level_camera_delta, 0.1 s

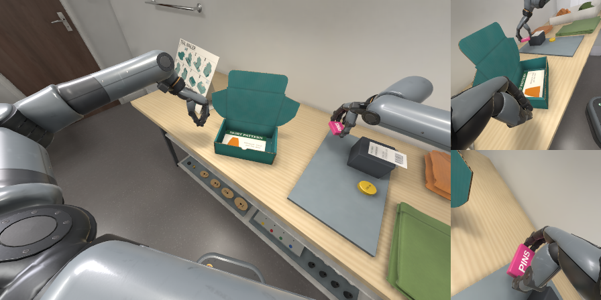R 449 389 457, 1 100 0, 16 0 99, 65, tips 16 6 124, 27 87 125, 6 88 124, -16 82 121. L -98 374 464, 2 97 -25, -95 -6 -30, 0, tips 16 -40 123, 24 -51 125, 6 -50 125, -13 -52 121. Base. Camera 1317, 0 76 65, 100 0 0

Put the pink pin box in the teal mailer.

R470502481499481501485t501517500i499489500m500494500r500501500 L500500500500500500500t500497499i500503499m500501500r500500500 B500500500
